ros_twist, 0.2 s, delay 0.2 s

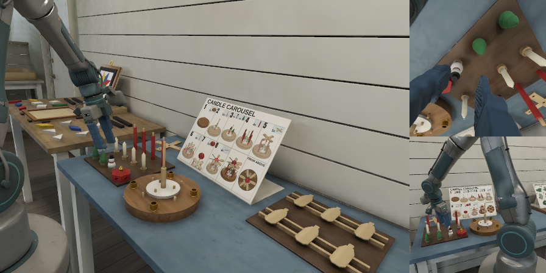R 475 137 114, 21 -19 -96, 95 26 16, 42. Base. Camera -133 -573 442, 84 44 -31, 48 -87 7

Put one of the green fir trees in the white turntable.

twist: {linear: {x: 0.006, y: 0.021, z: -0.008}, angular: {x: 0.00, y: 0.00, z: 0.00}}
gripper: {position: 0.042}
cmd_vel: {linear: {x: 0.000, y: 0.000}, angular: {z: 0.00}}
